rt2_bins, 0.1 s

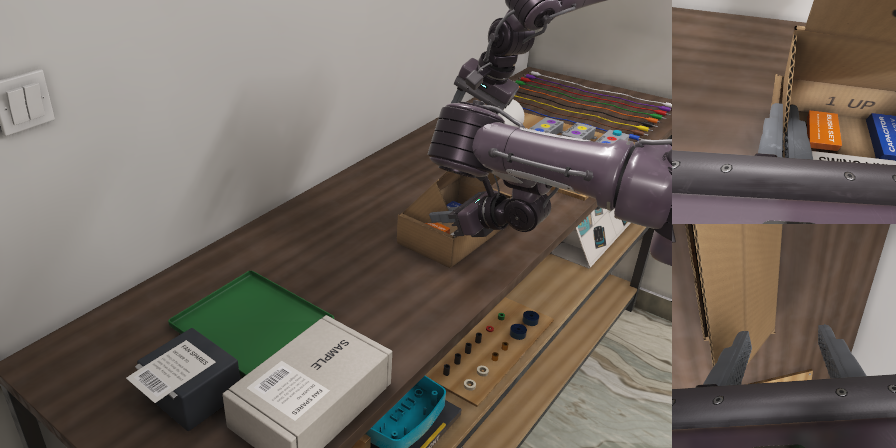R 570 -153 258, 36 -5 -93, 93 10 36, 64. L 551 -27 101, 90 -6 -43, -5 -100 2, 2. Base. Camera -23 1028 823, 53 -66 -53, -79 -62 -1

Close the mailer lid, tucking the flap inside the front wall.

0 123 132 124 131 128 124 108 128 128 128 128 128 128 255 128 128 128
